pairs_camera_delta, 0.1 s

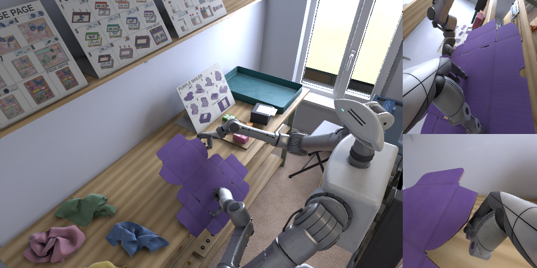R -18 99 1643, -41 91 -5, -90 -39 18, 0, tips 23 48 87, 19 51 134, 7 47 80, -10 43 72. L 67 319 1466, -50 43 75, -7 85 -53, 75, tips 9 11 133, 16 -113 134, 7 -47 80, -10 -43 71. Base. Camera 1172, -1 -78 -62

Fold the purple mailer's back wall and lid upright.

R: position x=+8 y=-19 z=-25 rotation rx=+1.2 ry=-3.6 rz=-0.2 thumb thumb_x=+0 thumb_y=+0 thumb_z=+1 index index_x=+0 index_y=+0 index_z=+0 middle middle_x=+1 middle_y=+0 middle_z=+0 ring ring_x=+0 ring_y=+0 ring_z=+0 | L: position x=-2 y=+4 z=+4 rotation rx=-0.1 ry=+0.3 rz=+0.0 grip=-15 thumb thumb_x=+1 thumb_y=-4 thumb_z=+1 index index_x=+3 index_y=+1 index_z=+1 middle middle_x=+0 middle_y=+0 middle_z=+0 ring ring_x=+0 ring_y=+0 ring_z=+0 | base forward=+0 left=+0 turn_left=+0.0
